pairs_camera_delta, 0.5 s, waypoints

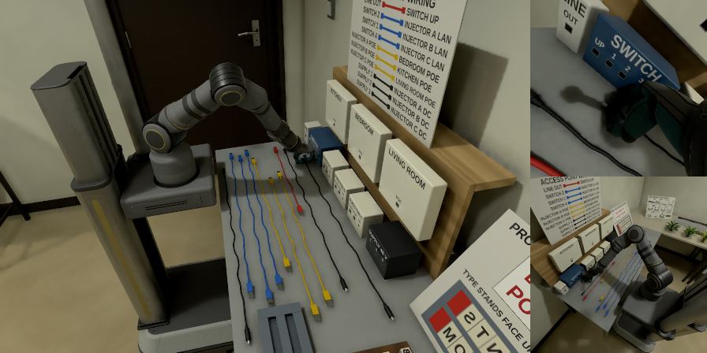R 153 -50 1278, 4 71 70, 98 -17 12, 1, tips 15 28 90, 16 48 92, 5 37 55. Base. Camera 1455, -7 -81 -58

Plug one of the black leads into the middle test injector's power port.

position x=-3 y=-23 z=-15 grip=-1 thumb thumb_x=+1 thumb_y=+5 thumb_z=-3 index index_x=+1 index_y=-6 index_z=-3 middle middle_x=+0 middle_y=+1 middle_z=-2 | base forward=+0 left=+0 turn_left=+0.0
